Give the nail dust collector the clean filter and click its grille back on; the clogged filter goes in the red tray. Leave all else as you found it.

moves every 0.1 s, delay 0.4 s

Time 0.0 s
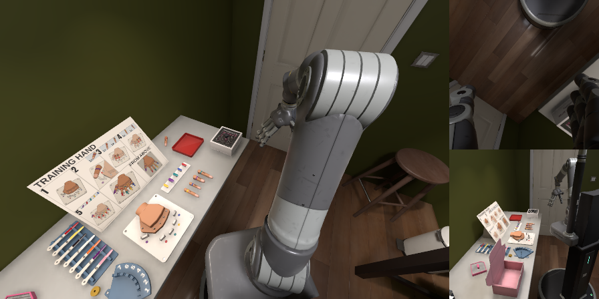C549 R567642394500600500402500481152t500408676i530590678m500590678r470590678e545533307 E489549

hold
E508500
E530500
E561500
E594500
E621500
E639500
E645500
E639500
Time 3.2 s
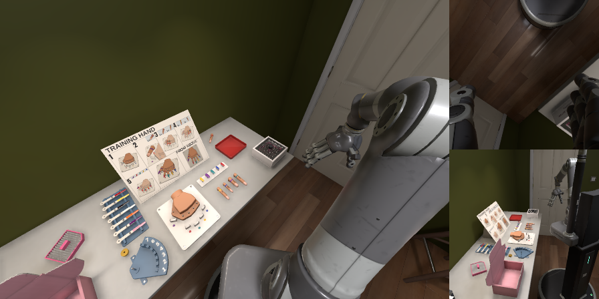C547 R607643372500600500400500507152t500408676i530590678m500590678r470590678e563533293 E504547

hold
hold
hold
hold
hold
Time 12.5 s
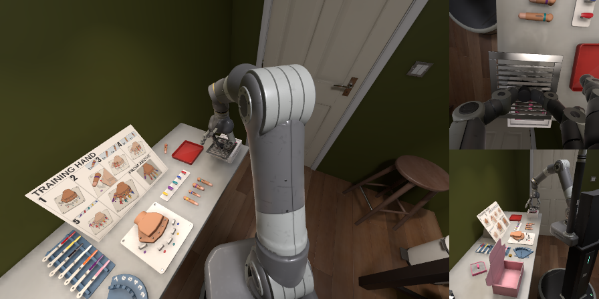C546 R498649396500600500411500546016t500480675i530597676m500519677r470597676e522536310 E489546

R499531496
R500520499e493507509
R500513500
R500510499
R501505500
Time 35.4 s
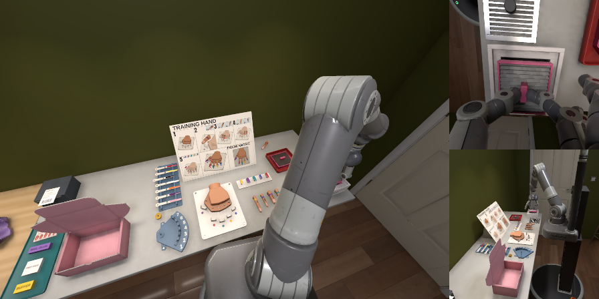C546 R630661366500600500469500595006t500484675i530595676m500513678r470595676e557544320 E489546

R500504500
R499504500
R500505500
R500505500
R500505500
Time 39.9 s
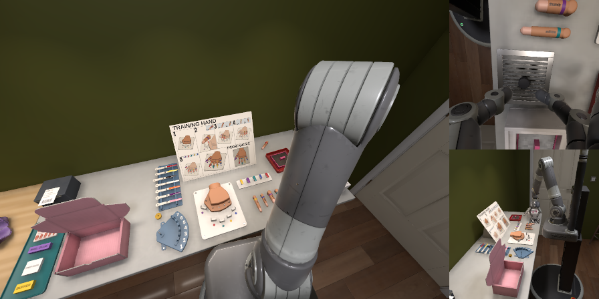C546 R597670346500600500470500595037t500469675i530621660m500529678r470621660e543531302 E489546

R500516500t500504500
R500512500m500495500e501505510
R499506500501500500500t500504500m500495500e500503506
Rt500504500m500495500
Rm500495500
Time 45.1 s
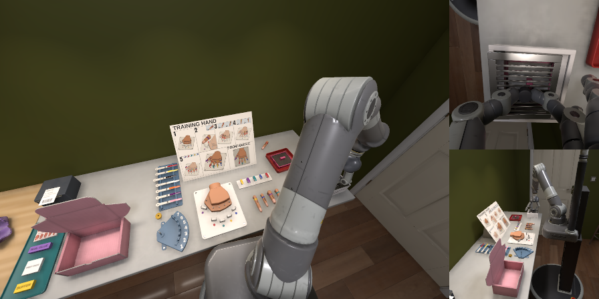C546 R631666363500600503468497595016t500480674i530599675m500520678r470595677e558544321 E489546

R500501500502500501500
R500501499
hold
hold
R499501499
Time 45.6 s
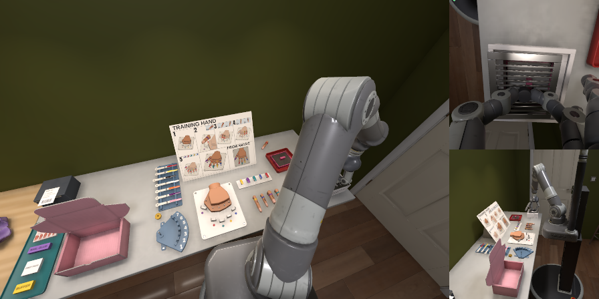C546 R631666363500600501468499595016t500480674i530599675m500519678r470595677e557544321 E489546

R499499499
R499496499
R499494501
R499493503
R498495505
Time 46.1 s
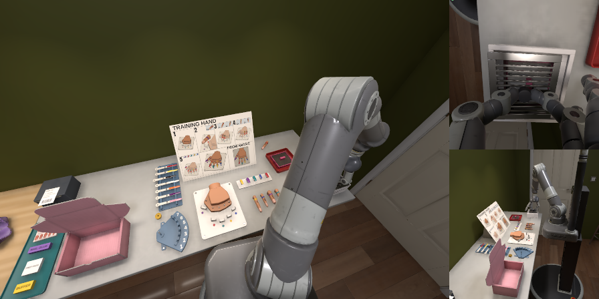C546 R630666363499600503468497595016t500480674i530599675m500519678r470595677e558544320 E489546

R497498505
R498499503
hold
hold
hold
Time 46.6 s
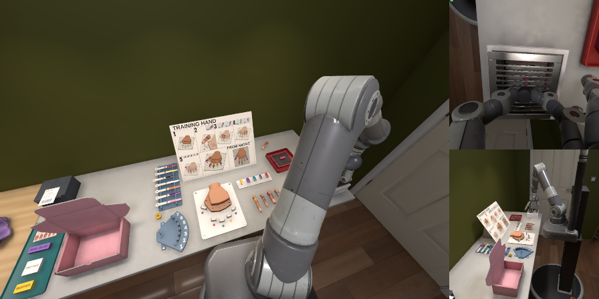C546 R630663365499600503468497595016t500480674i530599675m500519678r470595677e557543319 E489546

R500500500501500500500
R501500500502500500500
R501501500502500501500
R501503500502500501500
R501504500502500500500
R500505500
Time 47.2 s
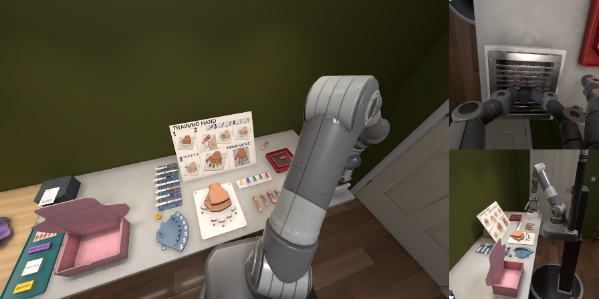C546 R629663365499600504468496595016t500480674i530599675m500519678r470595677e557543319 E489546

R499505500
R499505500
R500504500
R500504500
R500507500
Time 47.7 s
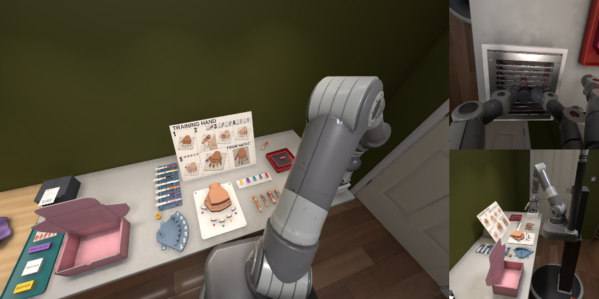C546 R630665365498600507468493594016t500480674i530599675m500519678r470595677e558543319 E489546

R500509500
R500511500
R500512500
R500513500
hold
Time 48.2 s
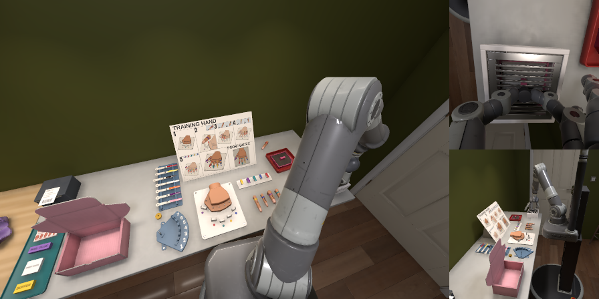C546 R630667366499600507468493595016t500480674i530599675m500519678r470595677e559544320 E489546

hold
R500508501
R500503501
R500501500
R500499500
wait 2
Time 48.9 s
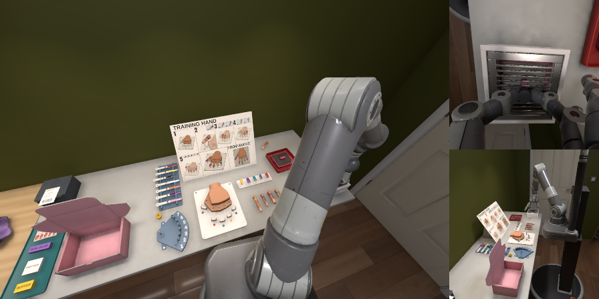C546 R630667366499600506468494595016t500480674i530599675m500519678r470595677e559544320 E489546

R500498500
R500497500
hold
Rt500527487m500456474
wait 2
R500498500t500514495m500476490
R500499500t500500501m500499500
Rt500499500m500501500
R500498500m500500499
R500492500t500500499m500500499
R500484499t500498499m500501499
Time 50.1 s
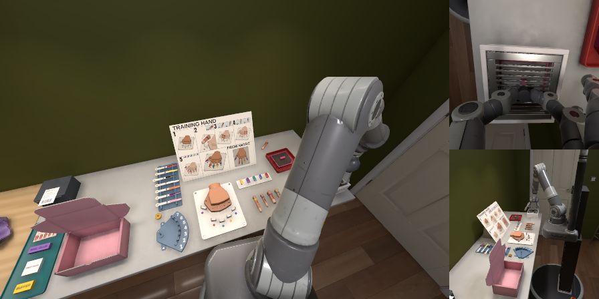C546 R630666365498600507468493594016t500479674i530599675m500519678r470595677e559544319 E489546

R498476497t500487500i500510494m500513500r500512493
R494471494t500479501i500518489m500521500r500517491
R487468485t500473501i500519487m500526500r500523486
R480468476498500500500m500519500r500517488
R476471471497500500500i500509492r500510492
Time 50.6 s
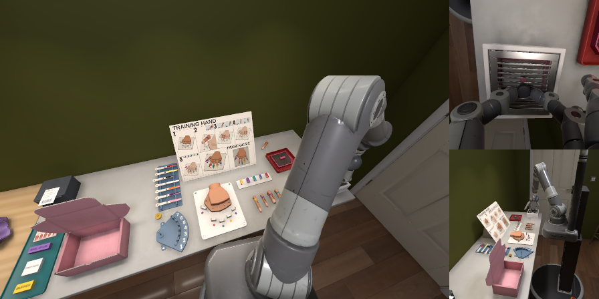C546 R630662365499600507468493594020t500477675i530599675m500521678r470595677e558542318 E489546

R476478471496500500500i500506495r500505496
R481486477495500500500r500503497
R487492485495500500500i500502498r500505496
R493497493496500500500r500504496
hold
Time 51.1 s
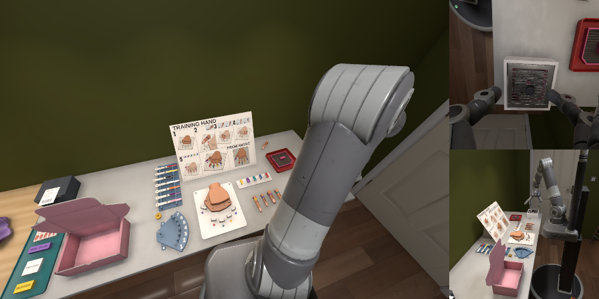C546 R622645356499600506468494594076t500450676i530620661m500549678r470618663e549532302 E489546

Ri500501499
hold
hold
hold
hold
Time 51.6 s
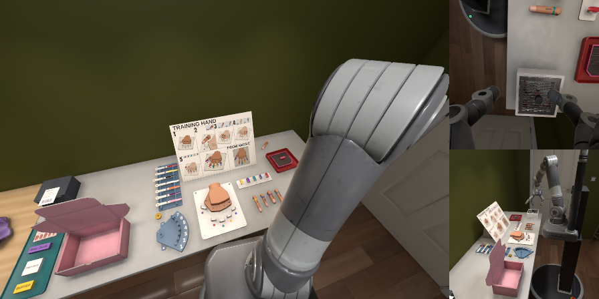C546 R615641348500600500468500595079t500448676i530624657m500550678r470624658e546529293 E489546

hold
hold
hold
hold
hold
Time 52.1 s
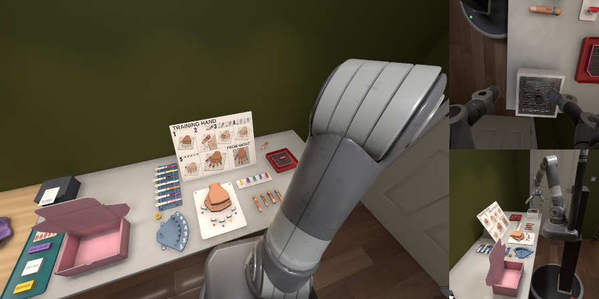C546 R615641348500600500468500595079t500448676i530625657m500550678r470624657e546529293 E489546

hold
hold
hold
hold
hold
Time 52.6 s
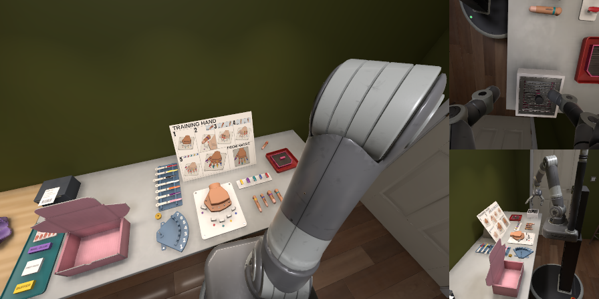C546 R615641348500600500468500595079t500448676i530625657m500550678r470624657e546529293 E489546

done
